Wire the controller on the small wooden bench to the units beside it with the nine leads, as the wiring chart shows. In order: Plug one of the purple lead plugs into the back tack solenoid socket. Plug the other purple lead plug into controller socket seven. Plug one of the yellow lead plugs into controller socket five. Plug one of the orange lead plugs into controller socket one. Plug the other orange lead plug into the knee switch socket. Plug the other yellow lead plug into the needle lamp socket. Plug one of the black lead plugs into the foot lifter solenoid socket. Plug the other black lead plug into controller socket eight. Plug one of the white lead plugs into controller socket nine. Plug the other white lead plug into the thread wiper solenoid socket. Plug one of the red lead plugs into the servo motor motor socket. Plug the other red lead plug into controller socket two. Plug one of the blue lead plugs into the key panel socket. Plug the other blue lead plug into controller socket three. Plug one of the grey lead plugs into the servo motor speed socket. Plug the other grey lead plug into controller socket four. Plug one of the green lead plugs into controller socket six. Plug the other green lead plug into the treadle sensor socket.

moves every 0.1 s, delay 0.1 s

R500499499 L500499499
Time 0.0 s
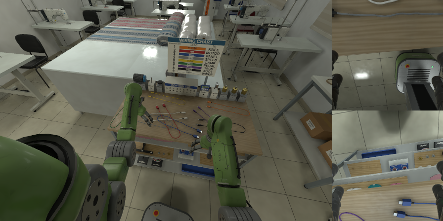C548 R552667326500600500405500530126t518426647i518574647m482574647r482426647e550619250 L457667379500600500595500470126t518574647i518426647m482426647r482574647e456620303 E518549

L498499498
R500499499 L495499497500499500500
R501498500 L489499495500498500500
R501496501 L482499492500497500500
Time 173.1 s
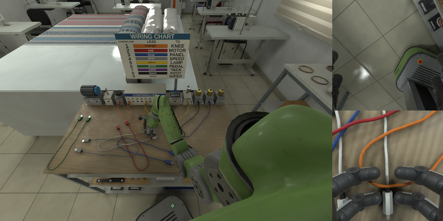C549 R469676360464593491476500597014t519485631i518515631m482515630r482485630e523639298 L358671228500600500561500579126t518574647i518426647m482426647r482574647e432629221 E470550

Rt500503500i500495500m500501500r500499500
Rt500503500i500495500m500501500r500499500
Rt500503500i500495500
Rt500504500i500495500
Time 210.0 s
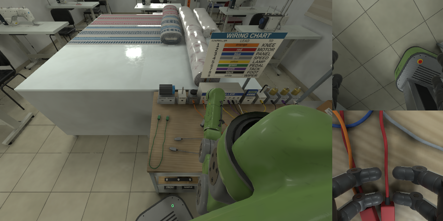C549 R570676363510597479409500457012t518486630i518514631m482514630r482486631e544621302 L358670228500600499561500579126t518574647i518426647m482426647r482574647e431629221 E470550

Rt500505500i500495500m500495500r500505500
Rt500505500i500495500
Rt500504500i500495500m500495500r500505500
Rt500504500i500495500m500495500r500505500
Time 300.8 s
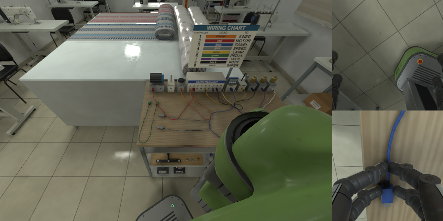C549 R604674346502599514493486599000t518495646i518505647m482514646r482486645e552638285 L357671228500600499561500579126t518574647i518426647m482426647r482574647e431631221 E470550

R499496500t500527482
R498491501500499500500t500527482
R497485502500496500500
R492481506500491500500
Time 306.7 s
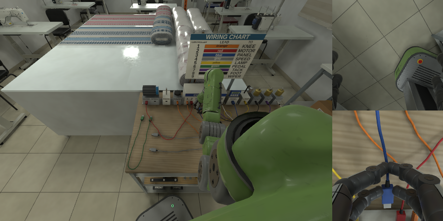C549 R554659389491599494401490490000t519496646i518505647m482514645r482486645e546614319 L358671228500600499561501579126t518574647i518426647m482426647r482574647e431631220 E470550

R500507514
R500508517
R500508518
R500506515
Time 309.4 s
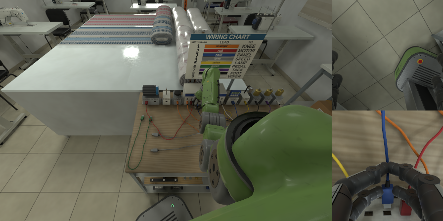C549 R554665402488599495401488488000t519496646i518505647m482514645r482486645e547612329 L358671228500600499561500579126t518574647i518426647m482426647r482574647e431631220 E470550

R501501505
R501500505501499501500
R500499505
R499499505
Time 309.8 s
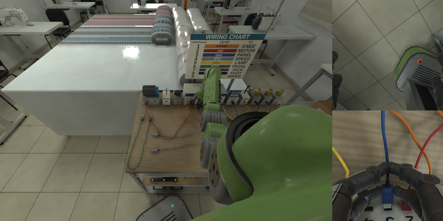C549 R554666404485599497402485486000t519496646i518505647m482514645r482486645e548611331 L358671228500600499561501579126t518574647i518426647m482426647r482574647e431631220 E470550

R499499505500501500500
R500499505500502500500
R499499506501503500500
R499499508501503500500
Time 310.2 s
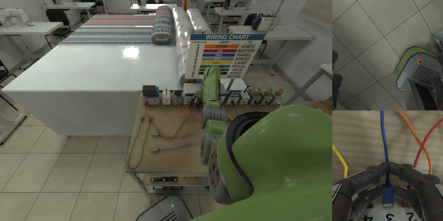C549 R554666407485599496402485488000t519496646i518505647m482514645r482486645e549609334 L358671228500600500561500579126t518574647i518426647m482426647r482574647e431631221 E470550

R499500508
R500499508501501499500
R501499510
R501499511
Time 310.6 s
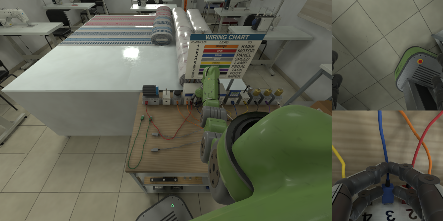C549 R553666409486599497401485491000t519496646i518505647m482514645r482486645e548608336 L357672229500600500561500579126t518574647i518426647m482426647r482574647e431631222 E470550

R501500510
R501499510501500500500
hold
hold
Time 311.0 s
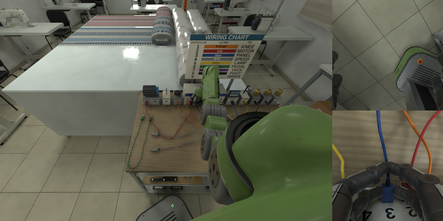C549 R553666410485599496402485491000t519496646i518505647m482514645r482487645e549607338 L358672229500600500561500579126t518574647i518426647m482426647r482574647e431631223 E470550

R501499506
R501499502
R501499499
R501499496
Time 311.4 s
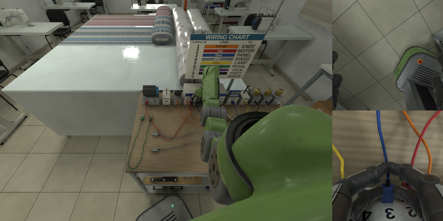C549 R553666409485599497401485491000t519496646i518505647m482514645r482486645e548608336 L357671228500600500561500579126t518574647i518426647m482426647r482574647e431631221 E470550

hold
R501499497
hold
hold
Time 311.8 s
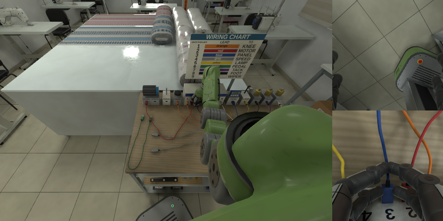C549 R554666407486599498401485491000t519496646i518505647m482514645r482486645e548609333 L358671228500600499561501579126t518574647i518426647m482426647r482574647e431631220 E470550

Ri500461471r500536478
Rt500519488i500471480m500471484r500529485
Rt500502497i500492494m500487496r500512496
Rt500490500i500509499m500500501r500499501
Rt500489501i500512500m500502501r500498501
Ri500512501r500498501
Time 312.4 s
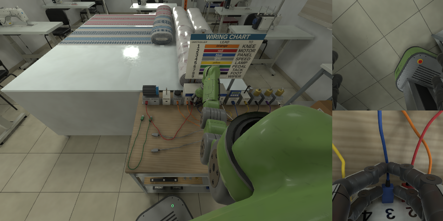C549 R554665407486599498401485491000t519493645i518506645m482515647r482485646e548609333 L358671228500600499561501579126t518574647i518426647m482426647r482574647e431631220 E470550

Ri500506501m500501500
hold
hold
R500498499
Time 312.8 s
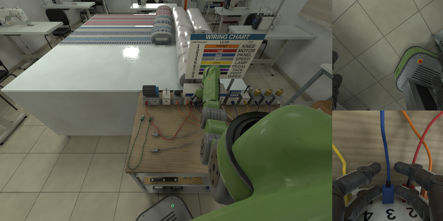C549 R554665407485599498401485491016t519484647i518516646m482517647r482483647e548609333 L358671228500600499561501579126t518574647i518426647m482426647r482574647e431631220 E470550

R501494499r500501500
R501488496
R500484491501499498500m500499500
R495483483501495497500
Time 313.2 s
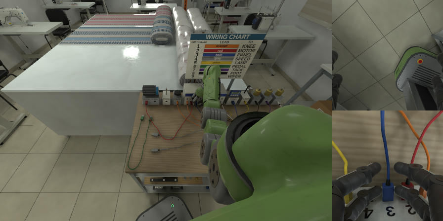C549 R554663407485599497402485491016t519484647i518516646m482517647r482484647e548609333 L358671228500600499561501579126t518574647i518426647m482426647r482574647e431631220 E470550

R487486476501491497500
R476491470501485497500
R467496466500480497500
R462500465500476498500
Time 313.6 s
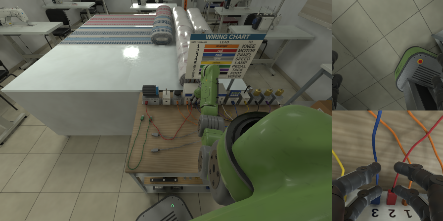C549 R548658398490600499403490477016t519484647i518516646m482516647r482484647e544613324 L358671228500600499561501579126t518574647i518426647m482426647r482574647e431631220 E470550

R459502465501474498500
R457503466501474499500
R457503466500473499500
R457503466501473499500
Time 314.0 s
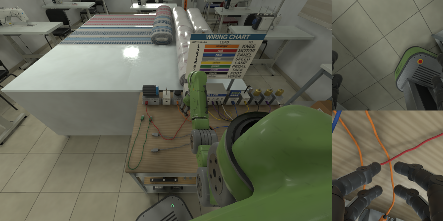C549 R531658383494600498417494444016t519484647i518516646m482516647r482484647e536617310 L358671228500600499561501579126t518574647i518426647m482426647r482574647e431631221 E470550

R456503466501473500500
R456503467501473500500
R456503467501473500500
R457503468501474500500
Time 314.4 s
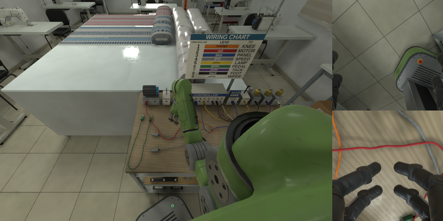C549 R512659368497600499446498416016t519484647i518516646m482516647r482484647e530620297 L358672228500600499561501579126t518574647i518426647m482426647r482574647e431631221 E470550

R459504470501475501500
R465506475501479501500
R473508480501484501500
R484508487500490501500
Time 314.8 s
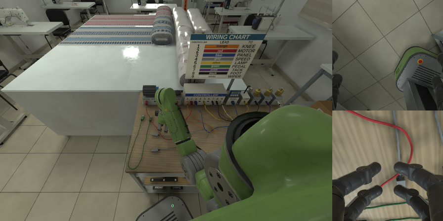C549 R495661356497600501480500402016t519484647i518516646m482516647r482484647e527622289 L358672228500600499561500579126t518574647i518426647m482426647r482574647e431631221 E470550

R493505494500495501500
R498503498
hold
hold
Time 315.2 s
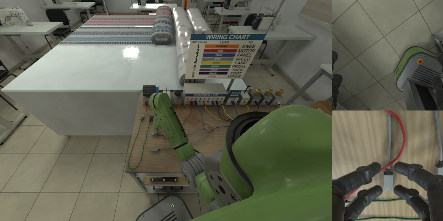C549 R490664352497600501490500401016t519484647i518516646m482516647r482484647e526624287 L358672228500600499561500579126t518574647i518426647m482426647r482574647e431631221 E470550

hold
hold
hold
R502499500
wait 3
